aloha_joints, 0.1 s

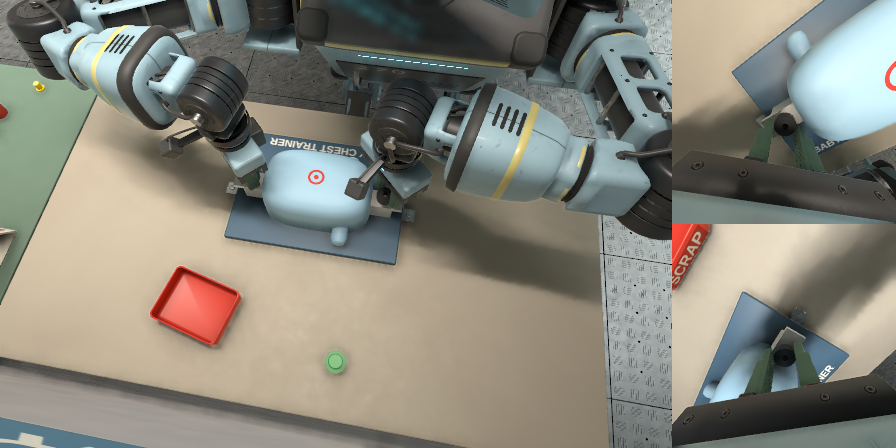R joints 131 63 -81 139 103 -97 -57, 358 -247 74, 1 1 -100, -73 -69 -1, 28. L joints 137 13 -89 118 104 -88 58, 352 -6 74, 0 0 -100, -73 -68 0, 28. Torso joints 297. Base. Camera 692 -25 741, -37 -8 -92, -17 99 -2
[2.399, 0.228, -1.550, 2.062, 1.811, -1.530, 1.014, 0.25, 2.279, 1.107, -1.414, 2.418, 1.796, -1.694, -1.000, 0.26, 0.297, 0.000, 0.000, 0.000]

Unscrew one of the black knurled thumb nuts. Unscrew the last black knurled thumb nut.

[2.409, 0.227, -1.557, 2.064, 1.809, -1.525, 0.919, 0.39, 2.286, 1.104, -1.419, 2.418, 1.796, -1.700, -0.901, 0.39, 0.296, 0.000, 0.000, 0.000]
